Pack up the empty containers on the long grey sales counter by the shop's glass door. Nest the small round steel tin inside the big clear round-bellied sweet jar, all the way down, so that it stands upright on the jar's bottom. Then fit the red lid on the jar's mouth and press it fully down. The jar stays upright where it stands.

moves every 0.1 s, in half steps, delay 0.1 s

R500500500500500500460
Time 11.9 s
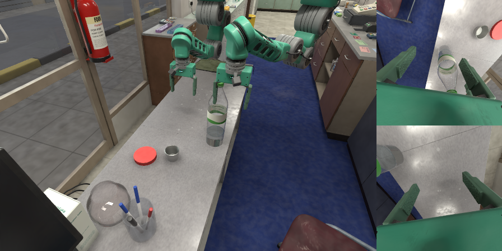C538 R490632482500600500406500533104e529605560 L535609418500600500406500533104e601577479

R492506507500500500460
R477518517500500500460
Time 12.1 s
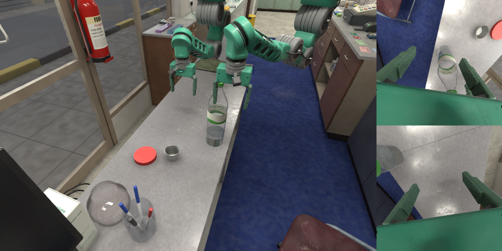C538 R489632482500600500406500533104e529605560 L535609418500600500406500533104e601577479

R459532532
R442544543500498500500
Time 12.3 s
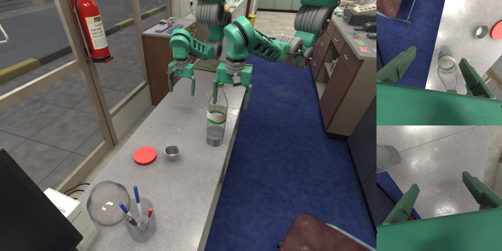C538 R487634484500600500406500533104e530606561 L535609418500600500406500533104e601577479

R433550552500498500460
R426556555500498500460
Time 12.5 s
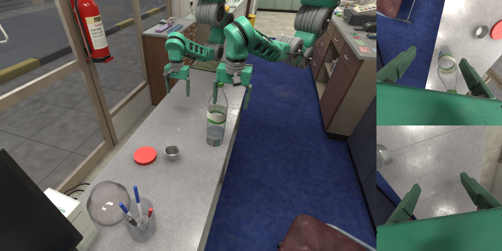C538 R481639489500600500405501532091e531609561 L535609418500600500406500533104e601577479

R426556555502498501460
R426556555501498503460
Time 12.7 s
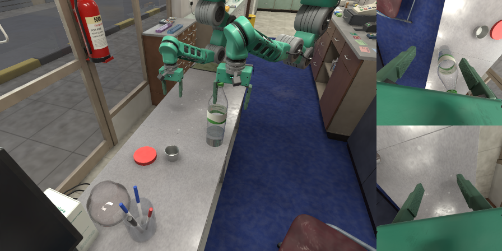C538 R473645495501600499405501532073e534611561 L535609418500600500406500533104e601577479

R425556557501498503460e510516485
R425556557502498501462e503512481
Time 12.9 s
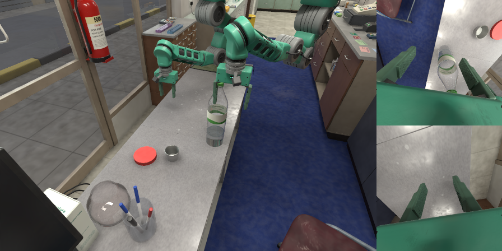C538 R466650500500600499405500531055e535614559 L535609418500600500406500533104e601577479

R429554554
R434550550
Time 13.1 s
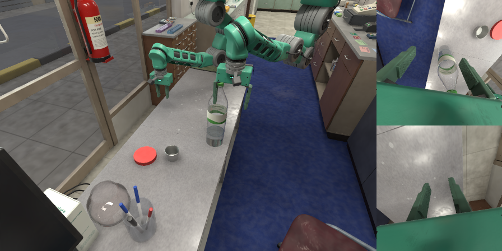C538 R459656506501600500405501530037e535615557 L536609418500600500406500533104e601577479

R446540541499498502500
R460528531
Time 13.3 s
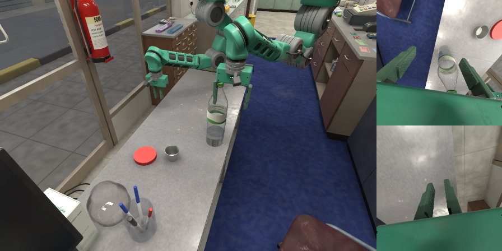C538 R452661511501600500405501530021e534617555 L535609418500600500406500533104e601577479

R479516518
R492508507
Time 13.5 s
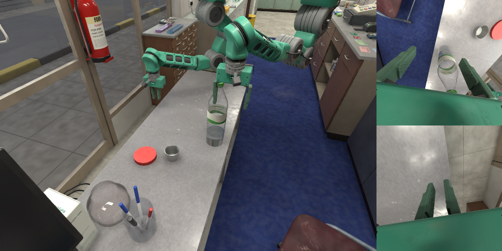C538 R449663514500600499404501529021e533618553 L535609418500600500406500533104e601577479

hold
R500500500
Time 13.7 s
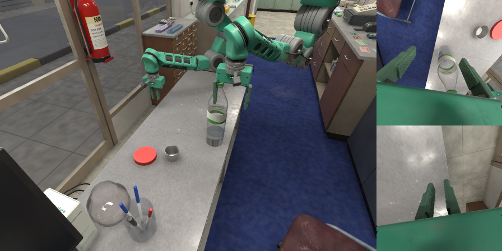C538 R448664514500600500404500529021e533618553 L535609418500600500406500533104e601577479

hold
B500500501
B499498506
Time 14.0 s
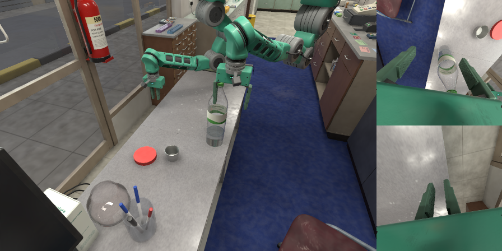C538 R448664514500600500404500529021e533618553 L535609418500600500406500533104e601577479

B499496515
B498493525
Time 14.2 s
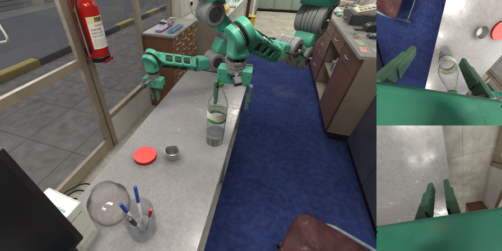C538 R448664513500600500404500528021e532618553 L537609418500600500405500532104e601577479

B497489535
B496486544
